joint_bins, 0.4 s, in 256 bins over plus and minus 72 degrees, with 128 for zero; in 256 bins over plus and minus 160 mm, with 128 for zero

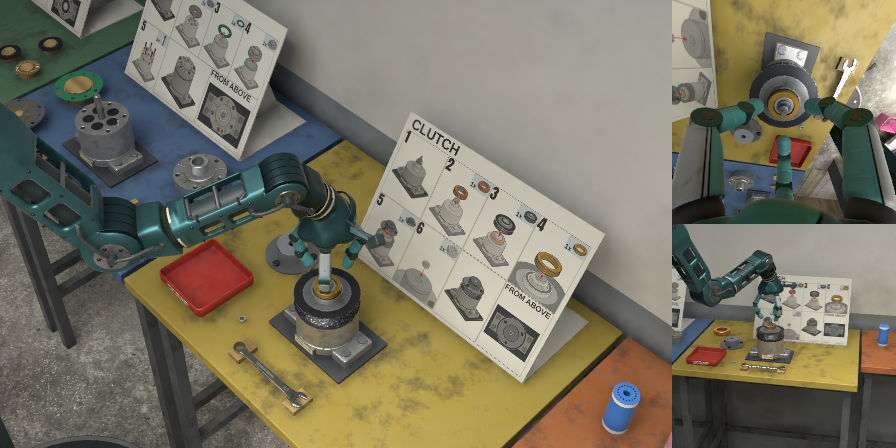R joints -3 23 88 11 -73 164, 570 43 999, 0 0 -100, -95 -33 0, 56, tips 0 -36 152, 31 18 152, -32 18 152. Torso joints 830. Camera 442 -976 2177, 10 69 -72, 99 -14 0

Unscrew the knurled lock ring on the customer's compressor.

128 127 125 126 132 131 89 128 130 127 126 126 128 130 127 127 128
